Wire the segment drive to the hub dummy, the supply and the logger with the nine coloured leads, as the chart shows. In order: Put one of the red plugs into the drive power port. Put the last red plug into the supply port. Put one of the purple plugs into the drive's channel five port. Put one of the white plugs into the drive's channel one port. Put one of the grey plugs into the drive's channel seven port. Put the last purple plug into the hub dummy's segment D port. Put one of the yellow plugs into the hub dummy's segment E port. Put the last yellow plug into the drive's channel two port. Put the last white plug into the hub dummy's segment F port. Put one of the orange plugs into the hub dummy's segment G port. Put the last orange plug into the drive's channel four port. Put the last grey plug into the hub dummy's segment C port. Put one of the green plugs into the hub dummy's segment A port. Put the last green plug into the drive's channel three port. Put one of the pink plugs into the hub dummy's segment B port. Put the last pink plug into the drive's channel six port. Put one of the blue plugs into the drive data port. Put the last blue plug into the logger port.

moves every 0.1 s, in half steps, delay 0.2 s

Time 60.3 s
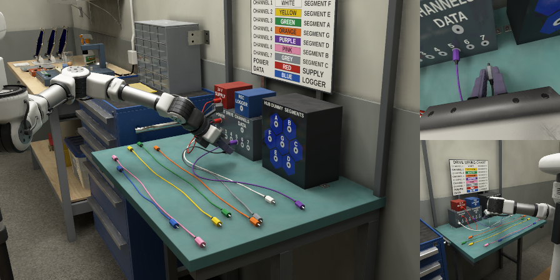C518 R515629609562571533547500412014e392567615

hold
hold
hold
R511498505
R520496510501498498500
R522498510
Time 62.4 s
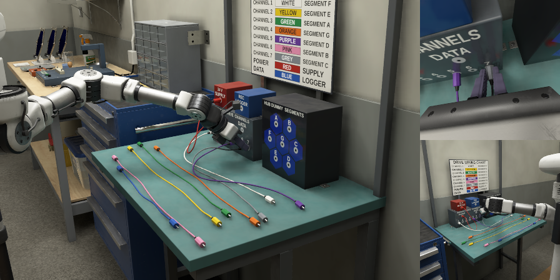C518 R527629616561571534548500412014e403569612

R504498502
R498498499
hold
R498498499
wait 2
R498498499500500500510
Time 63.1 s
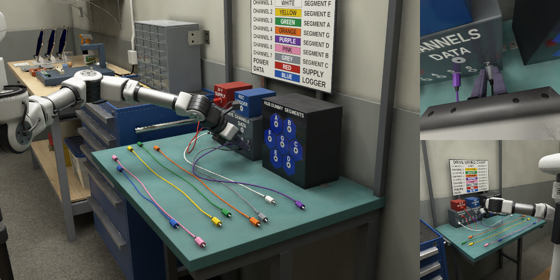C518 R527629616562570534548500412014e403570612

R498498499500500500509
hold
hold
R491494496
R475480488
R461464470500506500500
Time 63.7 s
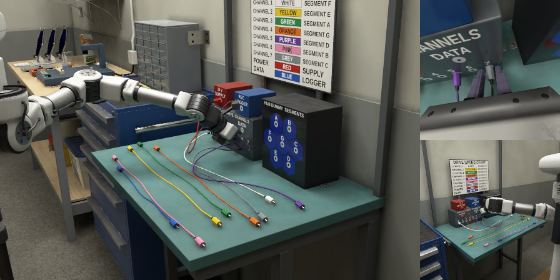C518 R526628615562570534548500412023e402569612

R451454445499516502500
R452454430499526502500e447458508
R461460425500534500500e454462504
R479470423500538500500
R495482422499540502500
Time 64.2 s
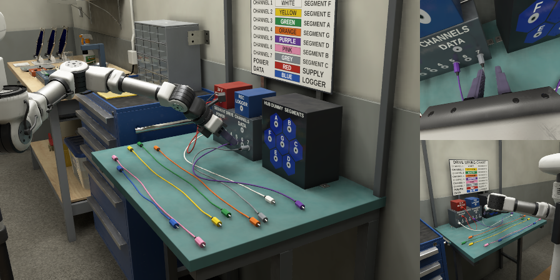C518 R514617602567570523532500405023e390560614

R510488420499538502503
R520492423500538500500
R525496421500538500500
R529498421500538500500
R533500423500538500500
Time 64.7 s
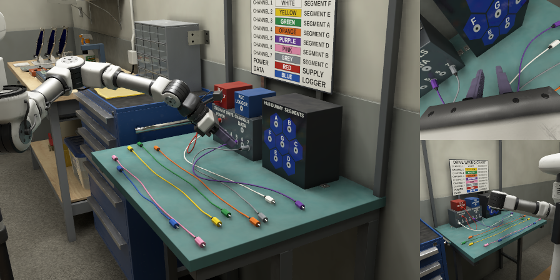C518 R516614583571571501501500400026e390559614

R536500422498538499500
R537502423498538499500
R537504423500538500500
R540504422500538500500
R540504422500538500500
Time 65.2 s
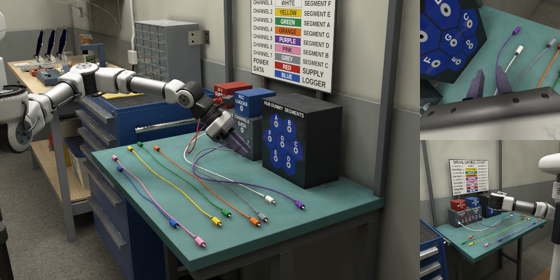C518 R526614560566571474464500407026e405566611

R541506424500538500500
R541506424500538500500
R542508427500536500500
R543510430500536500500
R543514434501538498500
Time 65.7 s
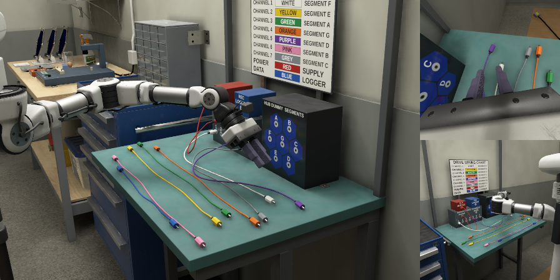C518 R537616540553571453434500425026e423576602

R546518438501538498500
R546528451500534500500
R543540474500530500500
R538544494500524500500
R530542506500516500500
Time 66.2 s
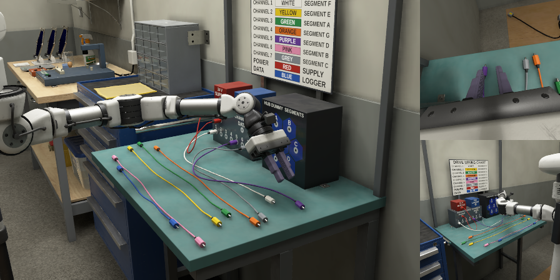C518 R548621526537571440415499448026e438584588

R518528509501510498500
R508514506
hold
hold
hold
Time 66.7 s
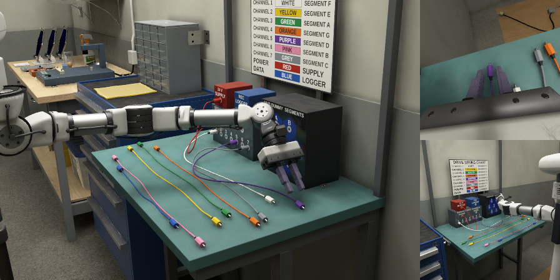C518 R553629527530571436409500458026e446589576

R506510492500500500500
R510522485500502500500
R510536485500504500500
R509540491
R504534495
R501522498
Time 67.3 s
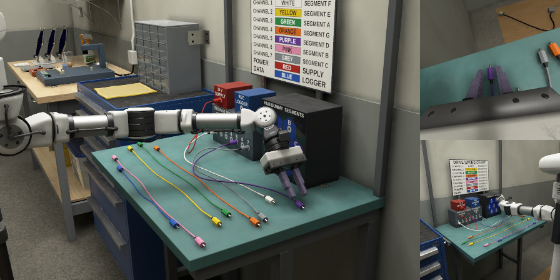C518 R555633525529571436409500459026e448590572

R500510500
R500504500
R500504500500500500474
hold
hold
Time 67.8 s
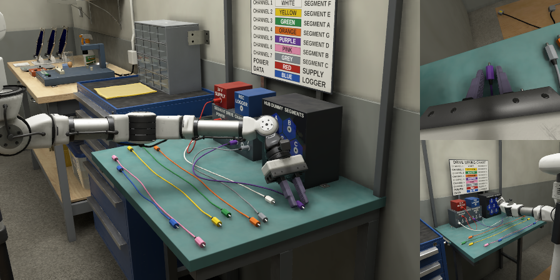C518 R556638524529571435409500459026e449593570

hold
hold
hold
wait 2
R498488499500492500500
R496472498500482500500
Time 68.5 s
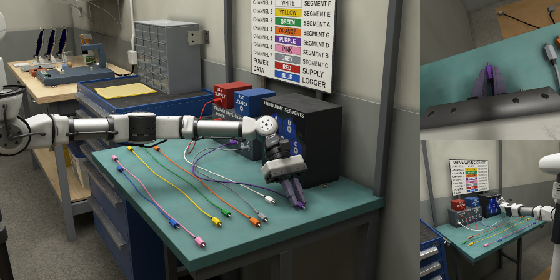C518 R555638524529571435409500460014e449593570

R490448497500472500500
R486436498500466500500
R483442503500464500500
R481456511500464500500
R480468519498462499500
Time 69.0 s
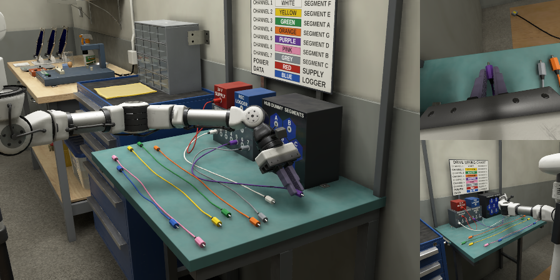C518 R553626524544571445422500438015e441585584

R479474525497462501500
R479480530499462502500
R480486532500462500500
R479490534500462500500
R479492539499462502500
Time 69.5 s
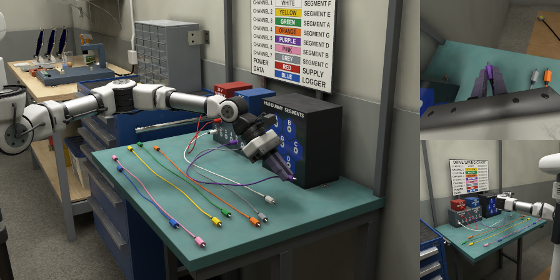C518 R548620530559571461445500417014e433574592

R478492541499462502500
R479494539500462500500
R481496540500462500500
R481498540500462500500
R482500542500462500500
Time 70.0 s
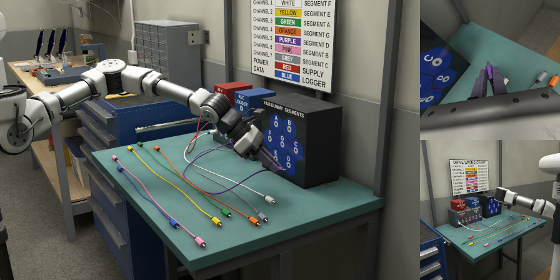C518 R542618540569571483477500403014e426560596

R486502542500462500500e497482496
R492504540499460502500
R494508539500460500500
R502514541500462500500
R510520543500464500500
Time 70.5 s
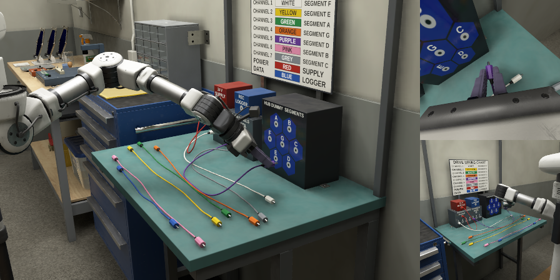C518 R539618551570571508512500401014e424555596

R521528539500466500500
R528532534500468500500
R527528526500474500500
R519520520500482500500
R510510511
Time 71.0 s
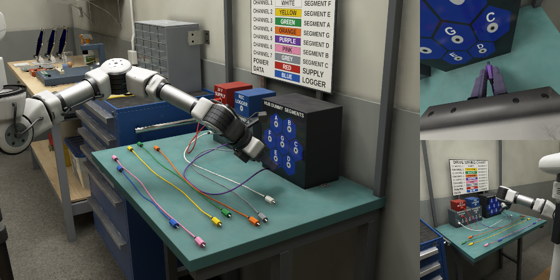C518 R543625561564571529542500409014e431559592

hold
hold
hold
R508500506501498498500
R517502511
R519502511
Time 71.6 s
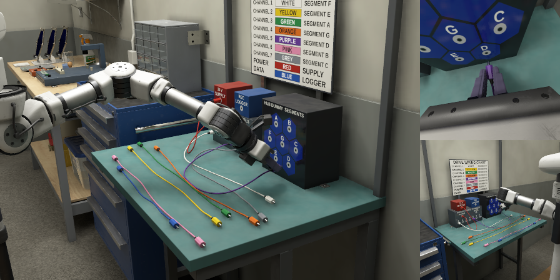C518 R545627563562571533547500412014e434561589

R518500509
R514500507
R513500506
R514500509
R515498510
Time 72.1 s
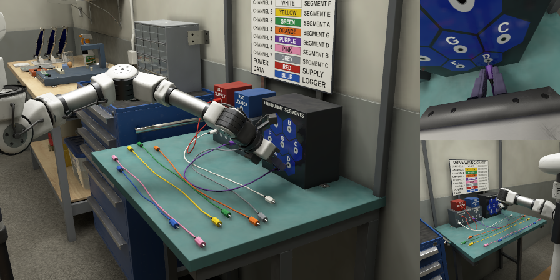C518 R550627566563570534548500412014e436563588

R517498511
R519498511
hold
hold
R514500509
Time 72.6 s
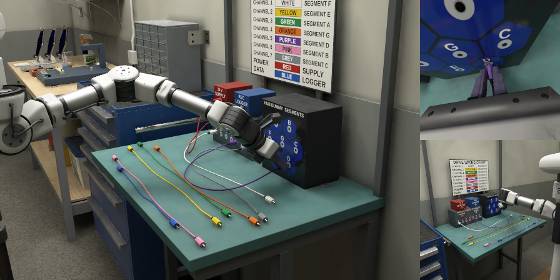C518 R551627567561572533548500412014e437564587

hold
R510500507
R505500504
R500498500
R498498499
hold
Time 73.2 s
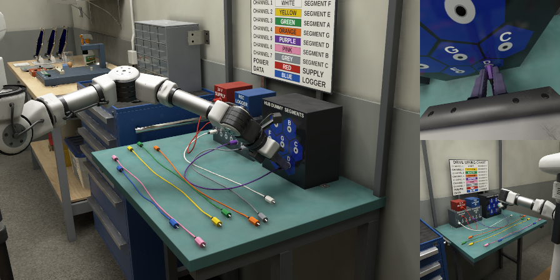C518 R552627567562571533547500412014e437564587

hold
R504498502
R508500506
R515500510
R519500511
R522500510
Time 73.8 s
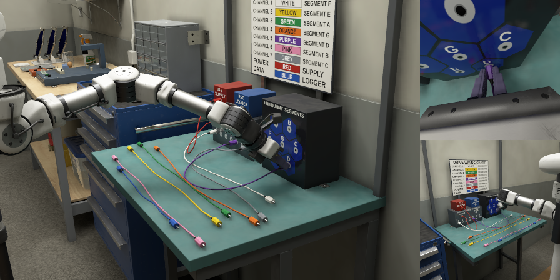C518 R552627567562571533548500412014e437564587

hold
hold
R509500504
R500498500e494488504
R498498499e497490501
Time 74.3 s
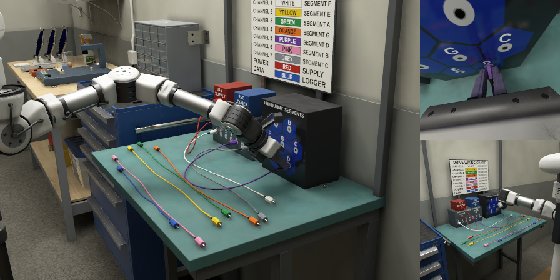C518 R552627567561572533548500412014e437564586

hold
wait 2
R504500502
R507502503
R510502507
R514504509
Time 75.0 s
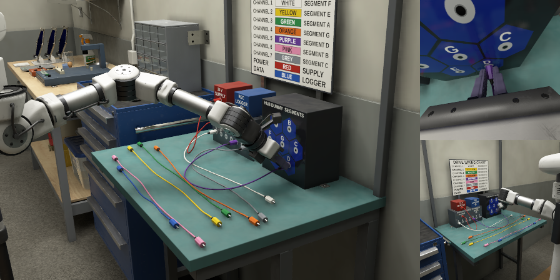C518 R552627567562571534548500412014e437563586

hold
hold
R515502505502498496500
R518502504
R519504507503500495500
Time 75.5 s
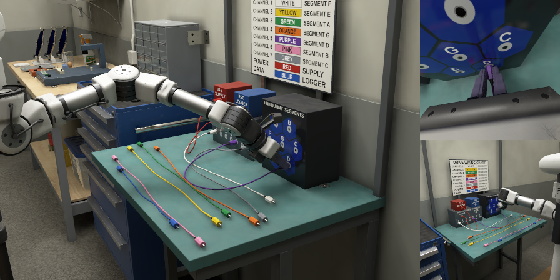C518 R552627567562571533548500412014e437563586

R518508509504504491500
R516504512502506492500
R516502512499506497500
R517500511
R518498509501498498500
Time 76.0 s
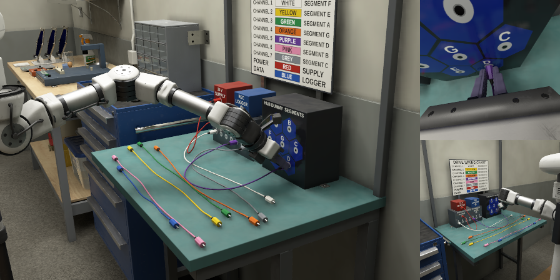C518 R552627567563570534547500412014e437564586

R518500509
R518502509503500495500
hold
hold
R507502503
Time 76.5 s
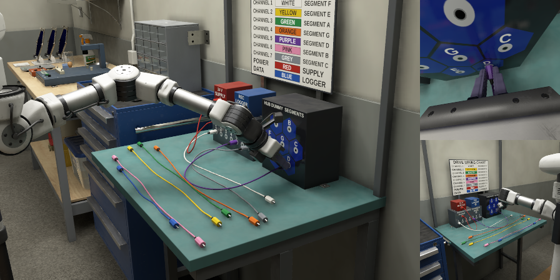C518 R552627567561572533548500412014e438563586

R499500502
R497500501
R498500499
hold
hold
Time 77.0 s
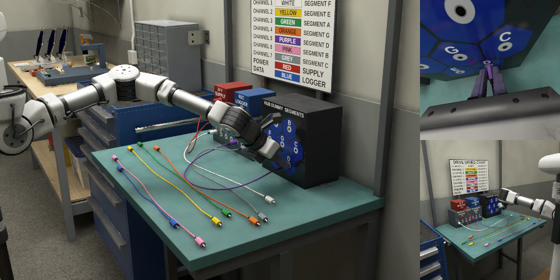C518 R552627567563571533547500412014e437563587

R498500499500500500510
R498500499500500500509
hold
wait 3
R491492496
R477480489
